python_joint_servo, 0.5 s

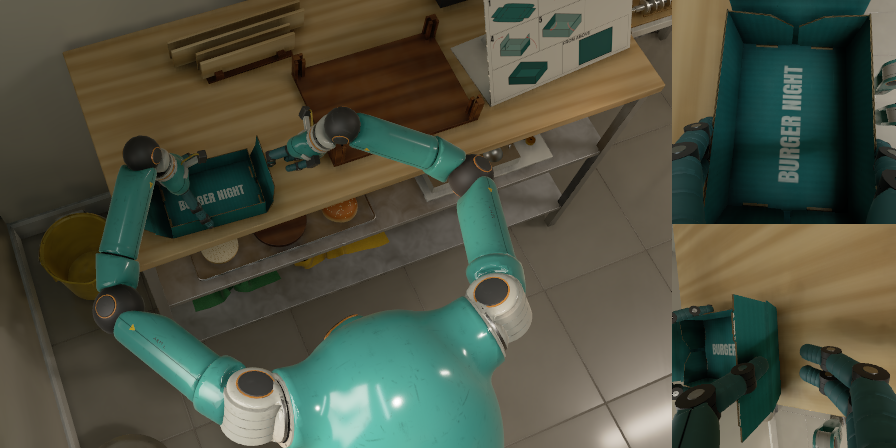R joints 87 42 -41 96 -110 82 -19, 588 -14 82, 29 43 -85, -6 -88 -46, 30, tips 0 -24 145, 12 23 146, -12 23 146. L joints 85 52 -39 74 -89 91 -148, 610 169 45, 1 -41 -91, -100 6 -4, 126, tips 0 87 138, 12 -72 148, -12 -72 147. Torso joints 408. Base. Camera -224 311 1642, 37 -22 -90, -39 -92 7
right.servo_j([1.522, 0.740, -0.717, 1.670, -1.913, 1.426, -0.339])
right.gripper.move(0.030)
right.move_thumb(0.000, -0.024, 0.145)
right.move_index(0.012, 0.023, 0.146)
right.move_middle(-0.012, 0.023, 0.146)
left.servo_j([1.485, 0.909, -0.683, 1.286, -1.562, 1.588, -2.588])
left.gripper.move(0.126)
left.move_thumb(0.000, 0.087, 0.138)
left.move_index(0.012, -0.072, 0.148)
left.move_middle(-0.012, -0.072, 0.147)
torso.move(0.408)
base.move(0.000, 0.000, 0.000)

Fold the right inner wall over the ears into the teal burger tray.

right.servo_j([1.520, 0.645, -0.789, 1.707, -2.123, 1.343, -0.194])
left.servo_j([1.481, 0.908, -0.683, 1.284, -1.562, 1.585, -2.590])
left.move_thumb(0.000, 0.075, 0.144)
left.move_index(0.012, -0.064, 0.151)
left.move_middle(-0.012, -0.061, 0.151)
